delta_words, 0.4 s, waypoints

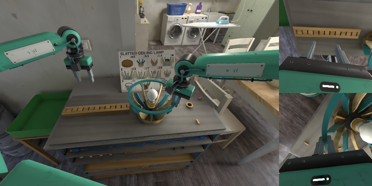R 175 422 384, 0 100 0, -83 0 55, 11. L -283 355 491, 0 100 -1, 100 0 -4, 58. Base. Head 14 42. Camera 603, 0 68 74, 100 0 0

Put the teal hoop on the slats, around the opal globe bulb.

R down 15 tipaway 0 close 11 L right 0 tipaway 0 B500500500
